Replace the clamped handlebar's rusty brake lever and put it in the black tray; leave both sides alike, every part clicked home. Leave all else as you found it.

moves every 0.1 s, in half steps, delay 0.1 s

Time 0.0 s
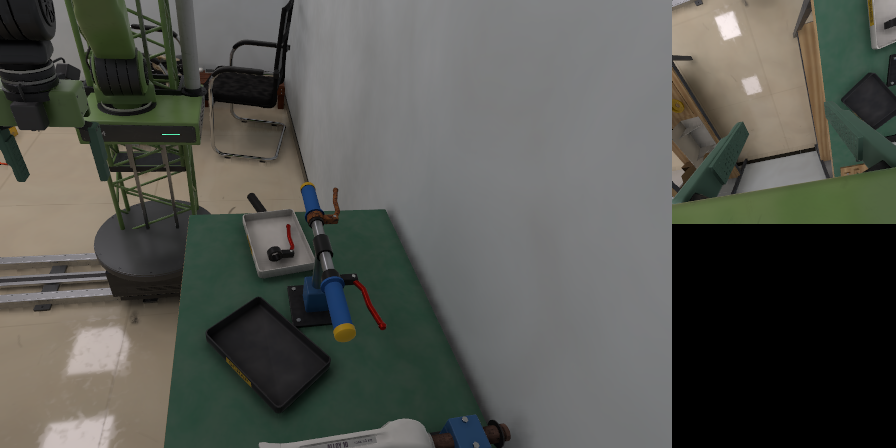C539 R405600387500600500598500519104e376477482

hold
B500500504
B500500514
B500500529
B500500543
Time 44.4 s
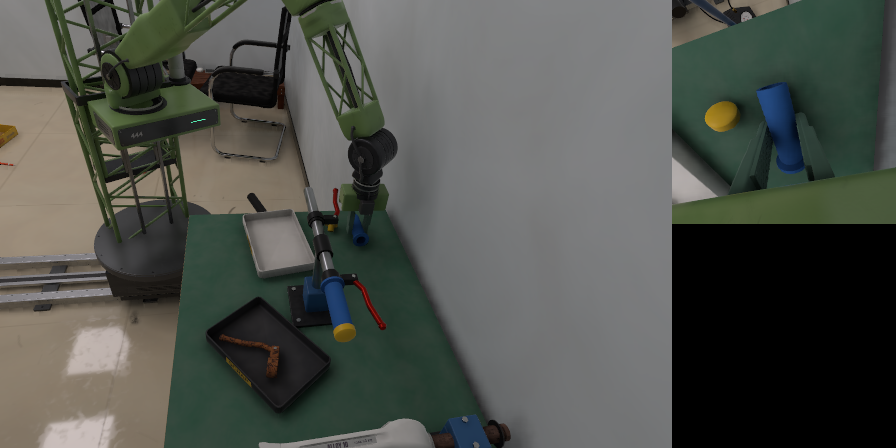C539 R535671454500600500598500518030e471520495

R491428530510500502500
R475422539513500503500
R457424535514498504500
R439426527514498504500
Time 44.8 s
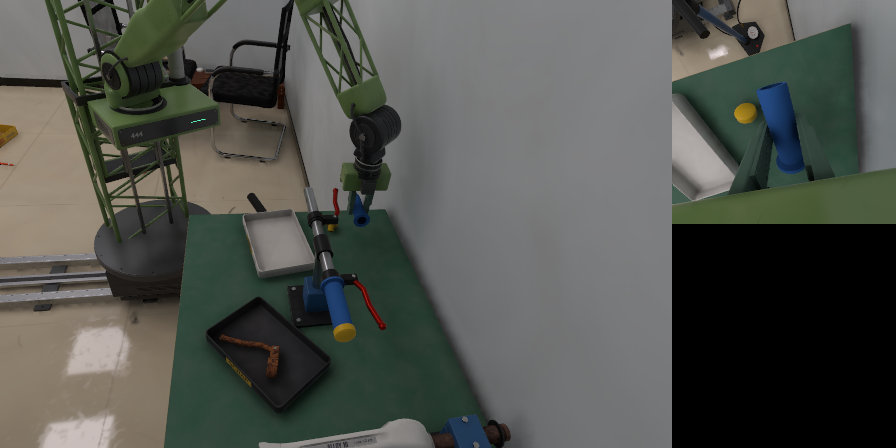C539 R532656460499600507598500518030e463509500

R425434512515500503500
R416440499515500503500
R414444490514498504500
R412450481514498504500
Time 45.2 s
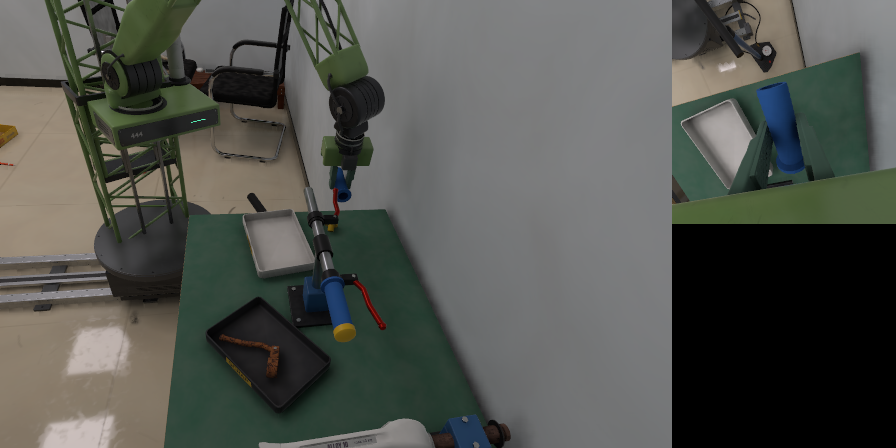C539 R516642462497598517598500519030e450498500

R419456473514500504500
R431464466513500503500
R452478470510500502500
R476488473
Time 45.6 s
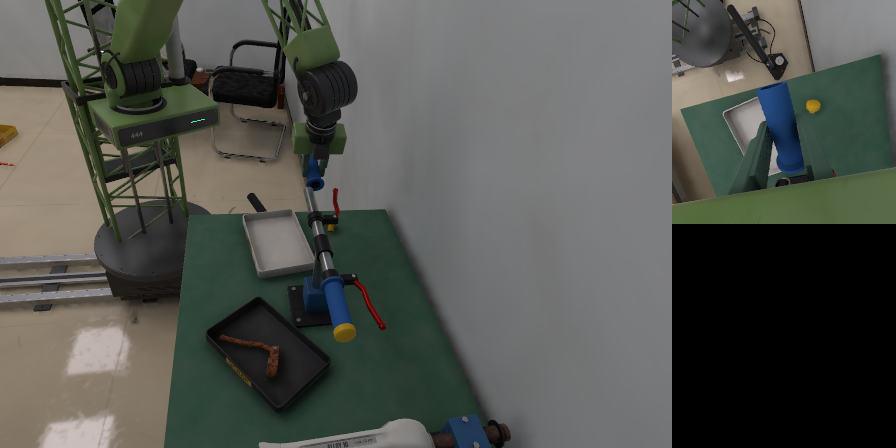C539 R499633456495596527598500519030e439493496

R495496481
hold
hold
hold
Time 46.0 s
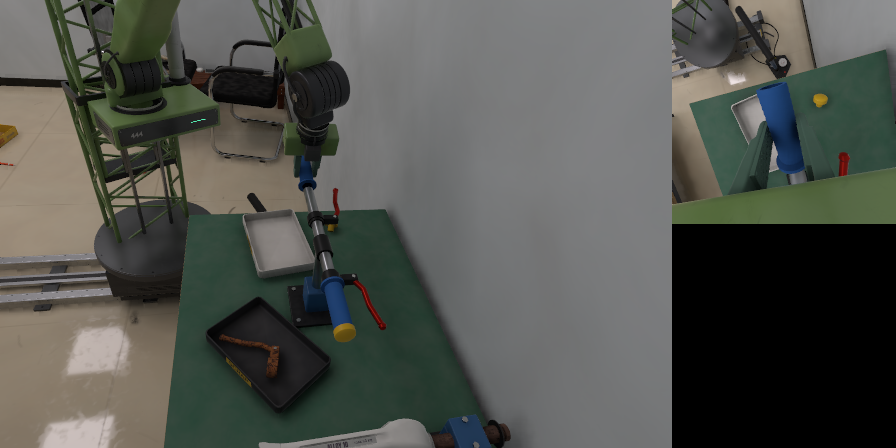C539 R498632454495596527598500519030e439494494

hold
hold
R503500487
R505500478503500500500
R503504482
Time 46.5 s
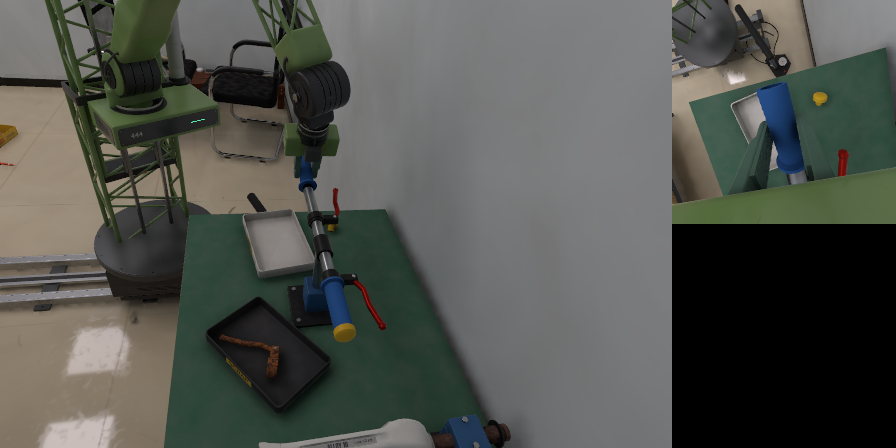C539 R499632451494596528598500519030e439495493

R501508494497500500500
R500510497485498497500
R502512493475500495500
R502512490469500494500
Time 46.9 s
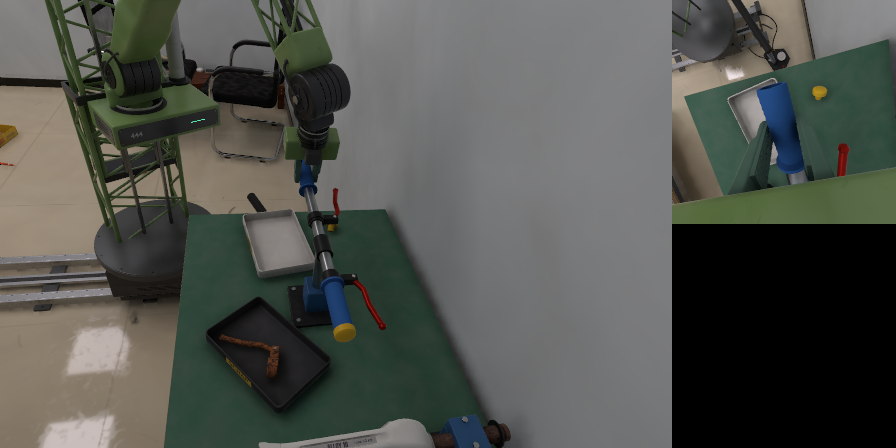C539 R499634450496598519598500519030e439493495

R503510487469500494500
R502506493481500495500
R500502497
hold
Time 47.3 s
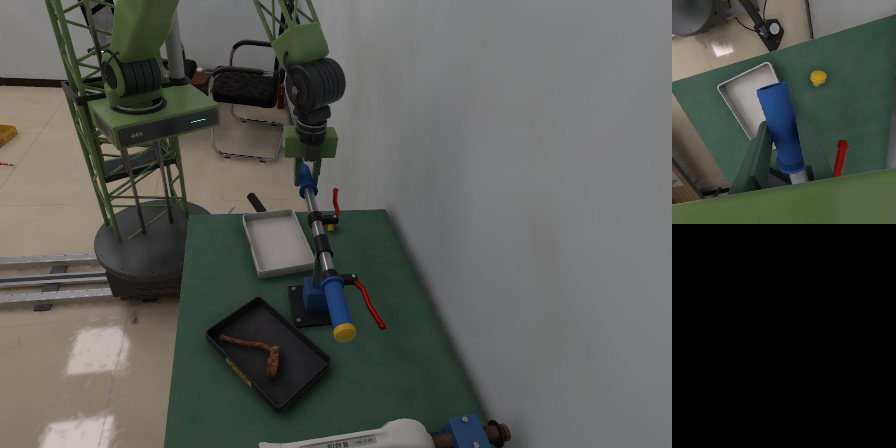C539 R499636448499600505598500519030e438491499

hold
R503500487
R505500475
R508500462
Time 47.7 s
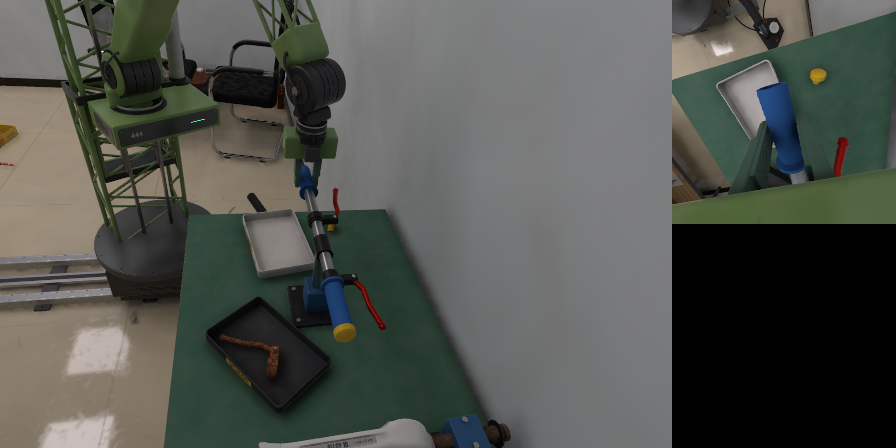C539 R500636445499600505598500519030e439492497

R509500457
R510500453
R510500453
R509500451
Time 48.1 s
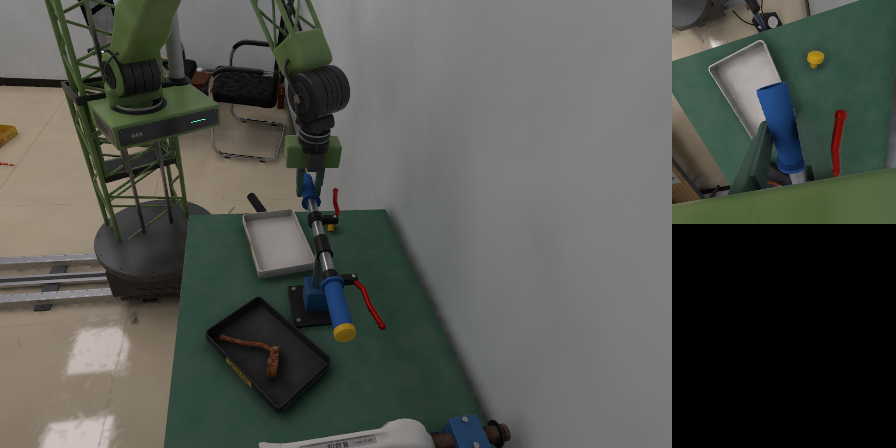C539 R502636436499600505598500519030e440496492

R509500451
R509498457
R508498462
R506498469
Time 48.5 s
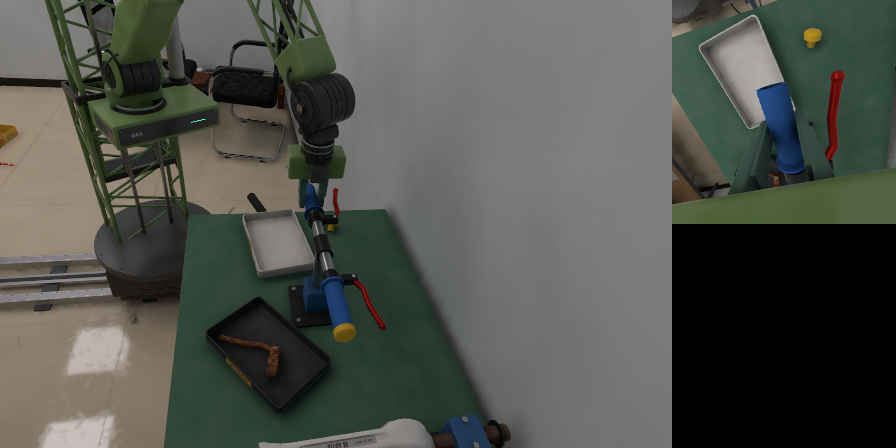C539 R503636427499600505598500519030e441500487

R505498475
hold
R506498479494500499500
hold
